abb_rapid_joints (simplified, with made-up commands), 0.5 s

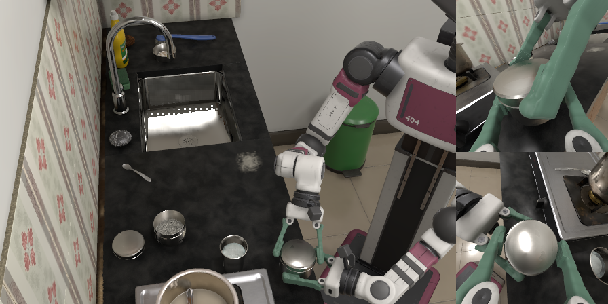R joints 16 15 112 -153 82 -10, 500 -133 111, 64 29 -72, 41 -91 0, 90. L joints 38 -10 27 -91 63 -115, 501 -135 76, 12 -98 -14, -99 -13 1, 86. Torso joints 779. Camera 1168 133 1154, -58 -41 -70, -58 81 0
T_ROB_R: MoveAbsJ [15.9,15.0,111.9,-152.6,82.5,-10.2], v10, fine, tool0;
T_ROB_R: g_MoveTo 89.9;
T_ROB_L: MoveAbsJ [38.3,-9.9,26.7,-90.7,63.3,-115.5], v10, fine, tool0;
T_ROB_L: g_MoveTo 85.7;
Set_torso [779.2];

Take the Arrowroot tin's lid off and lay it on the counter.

T_ROB_R: MoveAbsJ [20.6,17.8,115.7,-150.1,89.1,-5.0], v80, fine, tool0;
T_ROB_R: g_MoveTo 78.0;
T_ROB_L: MoveAbsJ [38.0,-9.9,26.7,-90.9,63.2,-116.1], v10, fine, tool0;
T_ROB_L: g_MoveTo 74.0;
